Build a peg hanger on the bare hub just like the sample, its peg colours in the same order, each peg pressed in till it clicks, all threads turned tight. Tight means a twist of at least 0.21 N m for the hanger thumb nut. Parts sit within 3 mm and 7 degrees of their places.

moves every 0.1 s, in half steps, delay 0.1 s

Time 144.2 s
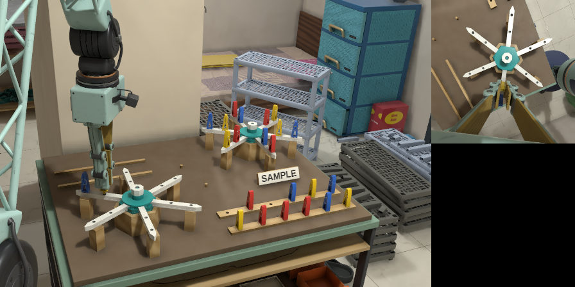C527 R439660515500600500483500401011e431477451

R500510500
R500512500
R500512500
R500500500
hold
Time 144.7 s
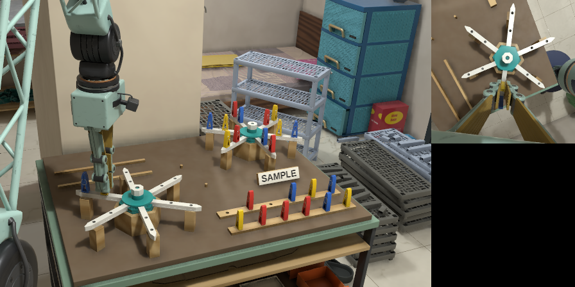C527 R439662515500600500483500401011e432478453

hold
hold
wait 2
R500500500500500500521
hold
hold
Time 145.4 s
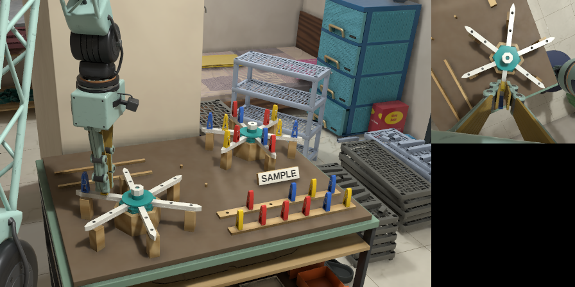C527 R439662515500600500483500401019e432478453

hold
hold
R498486500
R500468500
R502446498
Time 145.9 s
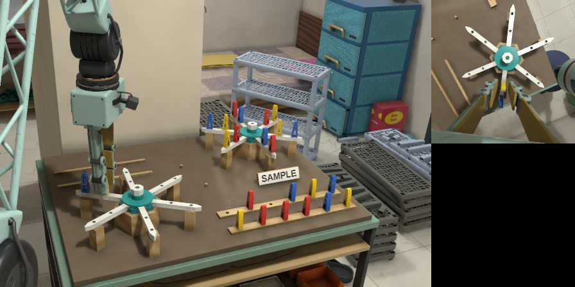C527 R439660515500600500483500401032e431477452

R510434500500504500500
R535446497500512500500
R565476496500522500500
R590504492498532500500
R607514488498538500500
